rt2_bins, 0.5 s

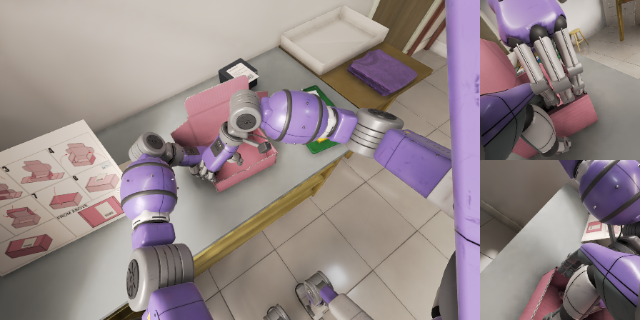R 519 1 894, 6 -17 -98, 12 98 -16, 72, tips 15 3 124, 21 90 126, 4 90 125, -13 91 122. L 573 41 826, -13 -4 -99, 9 99 -5, 23, tips 15 -28 124, 21 -66 126, 4 -66 125, -13 -66 122. Base. Camera 243 101 1453, 44 -24 -87, -56 -83 -6

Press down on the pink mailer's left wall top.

0 128 130 152 128 128 128 59 128 128 128 127 126 128 128 128 128 128 128 128 128 128 128 128 128 128 196 128 128 128 128 128 128 128 128 128 128 128 128 128 128 128
